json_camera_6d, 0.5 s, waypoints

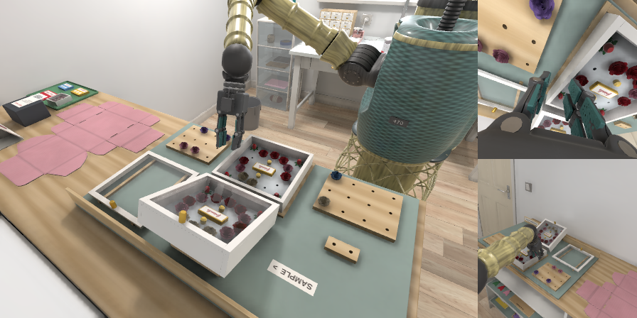R -30 -53 747, -11 95 28, 93 20 -30, 36. Base. Camera 528, -4 -77 -64
{"arm": {"position": [-0.030, -0.053, 0.747], "rotation": [0.345, -0.228, 0.910, 0.932, 0.196, -0.304], "gripper": 0.036}, "base": [0.000, 0.000, 0.000]}

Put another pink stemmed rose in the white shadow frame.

{"arm": {"position": [-0.149, -0.063, 0.777], "rotation": [0.606, -0.132, 0.784, 0.758, 0.393, -0.520], "gripper": 0.036}, "base": [0.000, 0.000, 0.000]}
